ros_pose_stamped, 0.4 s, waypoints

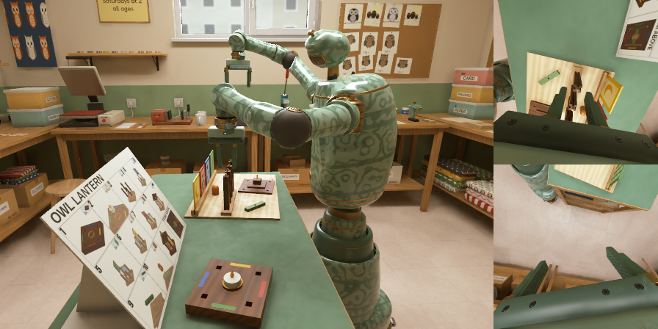R 505 -341 396, 1 2 -100, 82 57 2, 110. L 455 287 183, 1 0 -100, 100 5 1, 34. Base. Camera 289 1186 481, 11 -94 -31, -99 -11 0
right_pose: {position: {x: 0.5046, y: -0.3414, z: 0.3957}, orientation: {x: 0.462, y: 0.887, z: 0.009, w: 0.000}}
right_gripper: {position: 0.1100}
left_pose: {position: {x: 0.4554, y: 0.2869, z: 0.1832}, orientation: {x: 0.688, y: 0.726, z: 0.002, w: 0.002}}
left_gripper: {position: 0.0340}
base: {forward: 0.0000, left: 0.0000, turn_left: 0.000}

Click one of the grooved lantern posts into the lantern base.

right_pose: {position: {x: 0.5044, y: -0.3408, z: 0.3959}, orientation: {x: 0.462, y: 0.887, z: 0.009, w: 0.000}}
left_pose: {position: {x: 0.4605, y: 0.2842, z: 0.1074}, orientation: {x: 0.688, y: 0.726, z: 0.002, w: 0.001}}
base: {forward: 0.0001, left: 0.0000, turn_left: 0.000}
